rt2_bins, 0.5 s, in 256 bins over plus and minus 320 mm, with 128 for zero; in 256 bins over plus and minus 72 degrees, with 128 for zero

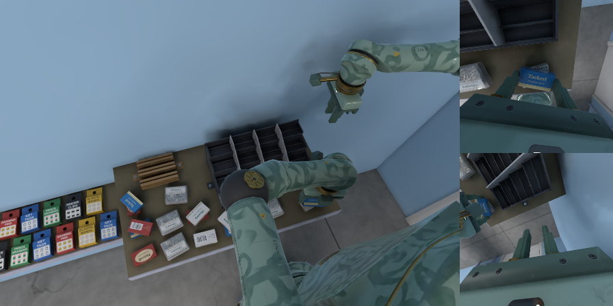R 445 -256 197, 0 0 -100, 91 -41 0, 24. L 294 -124 29, 1 -1 -100, -55 -83 0, 66. Base. Camera 183 276 869, 40 -28 -87, -53 -85 3

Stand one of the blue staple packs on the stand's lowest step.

0 127 135 128 132 127 121 181 129 129 134 127 129 126 116 128 128 128
